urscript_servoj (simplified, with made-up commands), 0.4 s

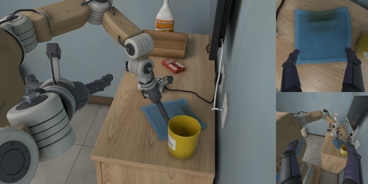R joints 116 41 -87 114 -17 38 -162, 290 10 1283, -23 91 -33, 97 24 -2, 126, tips 0 -74 146, 0 74 147. L joints 96 62 -119 99 -56 -21 -116, 428 478 845, 31 18 -93, 51 -86 0, 126, tips 0 75 146, 0 -74 146. Torso joints 507. Camera 512 -476 1633, -14 79 -59, 98 19 1
right: servoj([2.0303, 0.7212, -1.5192, 1.9825, -0.2930, 0.6610, -2.8269])
right: rq_move(0)
right: set_thumb([0.000, -0.074, 0.146])
right: set_index([0.000, 0.074, 0.147])
left: servoj([1.6696, 1.0884, -2.0744, 1.7284, -0.9747, -0.3704, -2.0178])
left: rq_move(0)
left: set_thumb([0.000, 0.075, 0.146])
left: set_index([0.000, -0.074, 0.146])
set_torso([0.507])

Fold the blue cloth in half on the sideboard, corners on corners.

left: servoj([1.5863, 1.0877, -2.0896, 1.7689, -0.9128, -0.4268, -1.9923])
left: set_thumb([0.000, 0.074, 0.146])
